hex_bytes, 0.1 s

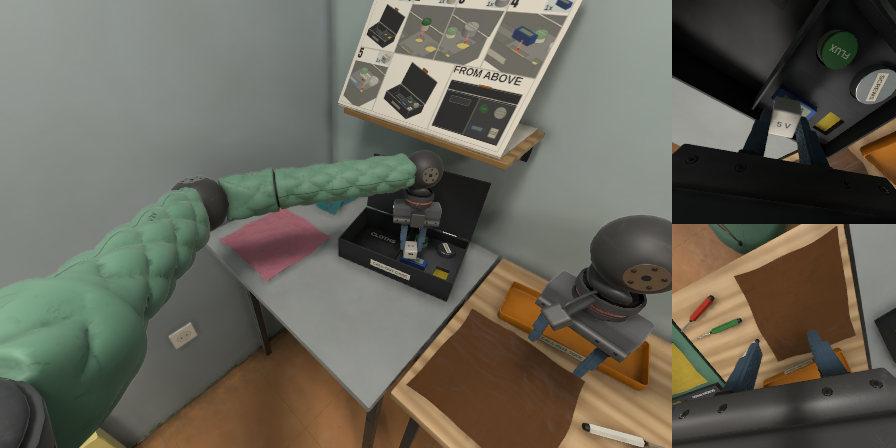R 343 462 253, 0 100 0, -57 0 82, 59. L 196 571 607, -3 98 -19, 99 0 -15, 32. Base. Head 20 39. Camera 675, 0 63 77, 100 0 0

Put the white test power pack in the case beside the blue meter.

80080080080080080076B7CD91C820837801927CD0800800800800800
